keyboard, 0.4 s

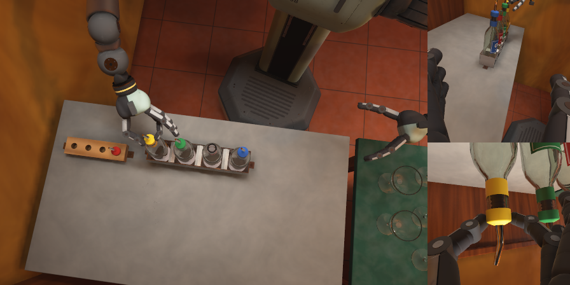R -185 927 201, 29 63 -72, 93 -1 37, 23, tips 0 -21 144, 23 77 146, 0 20 146, -23 77 146. L 433 915 217, -97 22 -8, -10 -9 99, 126, tips 0 76 145, 23 -74 147, 0 -74 147, -23 -74 147. Base. Camera 1169, 0 98 20, 100 0 0

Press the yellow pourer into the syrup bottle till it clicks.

R> z3 thumb 0 -23 9 index 0 -1 0 middle 0 36 17 ring 0 -1 0
